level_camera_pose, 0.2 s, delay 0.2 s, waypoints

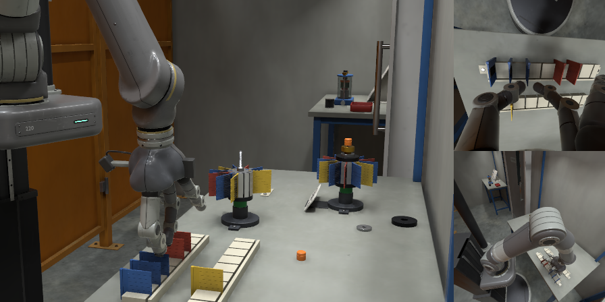R -111 353 978, 4 99 13, 26 -13 96, 14, tips 0 -20 175, 30 123 158, 0 18 178, -30 125 157. Base. Camera 1296, 0 20 98, 100 0 0
R472588494504599513526487596014t500500500i500500500m500500500r500500500 B500500500

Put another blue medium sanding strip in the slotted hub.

R473591495504599513526487596013t500501500i500502498m500498500r500499501
